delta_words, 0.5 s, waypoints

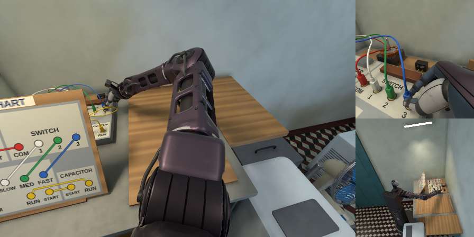R -312 422 556, -64 72 -27, -37 2 93, 1, tips 15 30 105, 14 48 105, 6 38 53, -8 36 47, -18 35 43. Base. Head -80 42. Camera 485, 0 67 74, 100 0 0

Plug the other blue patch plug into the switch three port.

R down 15 near 1 tipaway 0 close 1t503529486i505472484r500499501l500500500 B500500500
